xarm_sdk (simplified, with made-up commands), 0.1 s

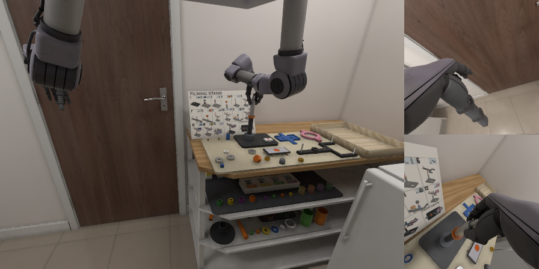R 380 -445 244, 1 0 -100, 0 -100 0, 17, tips 15 30 124, 22 61 125, 5 61 125, -12 43 56, -28 40 51. L 592 425 272, 0 0 -100, -100 0 0, 96, tips 15 12 123, 26 -105 124, 5 -106 125, -16 -106 122, -40 -102 103. Base. Camera -395 246 471, 83 -41 -38, -44 -90 1
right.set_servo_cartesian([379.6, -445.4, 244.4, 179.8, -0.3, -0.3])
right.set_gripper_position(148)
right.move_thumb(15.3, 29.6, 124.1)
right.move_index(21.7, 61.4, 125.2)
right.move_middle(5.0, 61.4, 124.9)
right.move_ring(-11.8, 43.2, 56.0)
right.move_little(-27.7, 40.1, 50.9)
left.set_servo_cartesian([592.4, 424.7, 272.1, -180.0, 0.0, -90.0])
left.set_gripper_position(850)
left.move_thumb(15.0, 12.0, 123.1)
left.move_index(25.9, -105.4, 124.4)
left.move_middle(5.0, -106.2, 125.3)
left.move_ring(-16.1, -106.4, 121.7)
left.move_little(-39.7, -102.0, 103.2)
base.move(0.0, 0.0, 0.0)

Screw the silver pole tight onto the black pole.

right.set_servo_cartesian([379.5, -445.6, 244.7, 179.7, 0.0, -0.3])
right.set_gripper_position(16)
right.move_thumb(17.2, 44.2, 119.6)
right.move_index(21.2, 54.0, 122.8)
right.move_middle(5.0, 54.6, 122.1)
right.move_ring(-11.7, 42.8, 56.0)
right.move_little(-27.5, 40.2, 50.9)
left.set_servo_cartesian([592.4, 424.5, 272.1, -180.0, 0.0, -90.0])
base.move(0.0, -0.1, 0.0)
